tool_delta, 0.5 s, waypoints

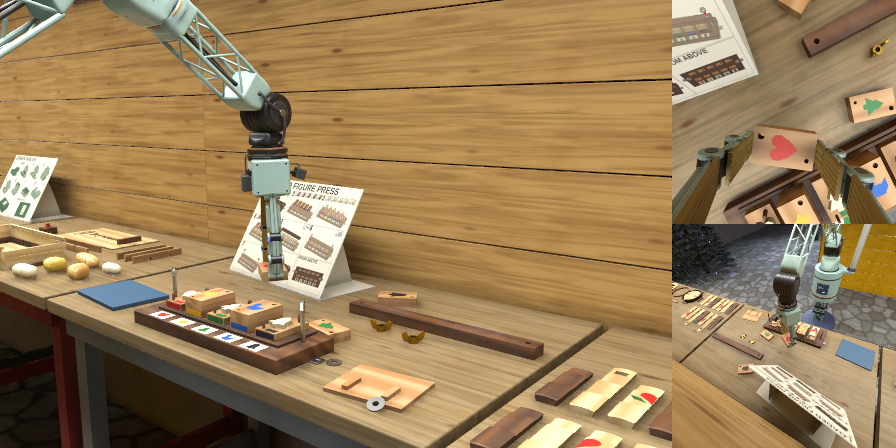R -148 345 1456, 2 100 1, 23 1 -97, 91. Base. Camera 1306, 0 17 98, 100 1 0

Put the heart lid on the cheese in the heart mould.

R374495494498498574492 B500500500
